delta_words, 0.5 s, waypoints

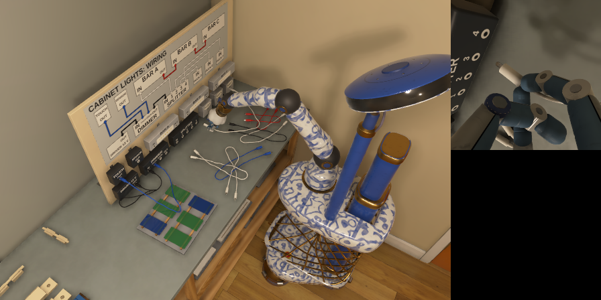R -83 1290 1276, -39 89 24, 75 46 -48, 13, tips 0 28 101, 8 -1 142, -7 -1 142. Base. Camera 1360, 0 76 65, 100 0 0

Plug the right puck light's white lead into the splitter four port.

R left 26 down 22 away 20 cw 1 open 3t500500499i484499490m516498490 B500500500
